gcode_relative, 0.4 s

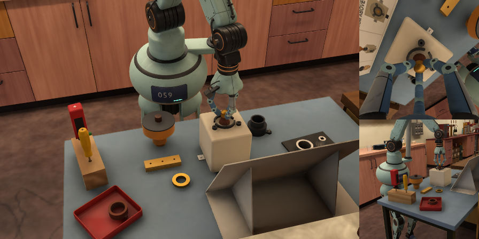R 383 174 181, 0 0 -100, -96 -28 0, 20, tips 0 -18 146, 16 9 147, -15 9 147. Base. Camera 1325 11 886, -79 2 -61, 4 100 -3

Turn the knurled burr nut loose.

G91 G1 X0.2 Y-0.1 Z0.6 A0.0 B0.0 C-32.8 S33.5
M100 (thumb) 0.0 -7.9 0.4
M100 (index) 7.6 5.3 0.1
M100 (middle) -8.3 4.3 0.5
